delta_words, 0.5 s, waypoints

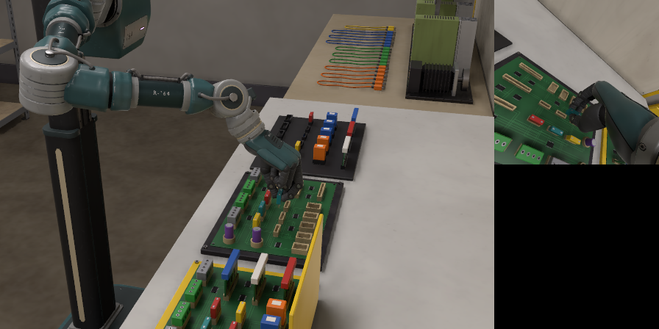R 67 614 1128, 0 100 0, 97 0 -25, 3, tips 15 37 124, 24 55 125, 6 56 125, -10 42 56, -22 42 51. Base. Camera 697, 0 44 90, 100 0 0

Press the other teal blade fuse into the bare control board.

R left 8 down 22 near 40 tipaway 0 close 3t502521491i497489496m499491495r500500500l500500500 B500500500
